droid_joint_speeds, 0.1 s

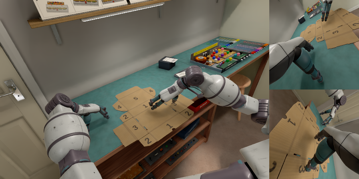R joints 51 19 -33 120 30 -77 -35, 663 19 842, 47 -9 -88, 28 96 5, 119, tips 22 -14 152, 30 130 154, 6 130 155. L joints 71 45 -27 73 87 -86 -65, 785 404 837, -1 -3 -100, -30 95 -3, 119, tips 21 14 152, 30 -130 154, 6 -130 154. Torso joints 423. Base. Camera 159 499 1431, 72 -42 -56, -57 -82 -11

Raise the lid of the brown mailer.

[-0.28, -0.11, -0.36, 0.28, -1.17, 0.14, 0.21, 0.00, 0.000, 0.000, 0.000, 0.000, 0.000, 0.000, 0.000, 0.000, 0.000, 0.04, 0.01, 0.00, -0.11, -0.05, 0.00, -0.05, 0.00, 0.000, 0.000, 0.000, 0.000, 0.000, 0.000, 0.000, 0.000, 0.000, 0.000, 0.000, 0.000, 0.00]
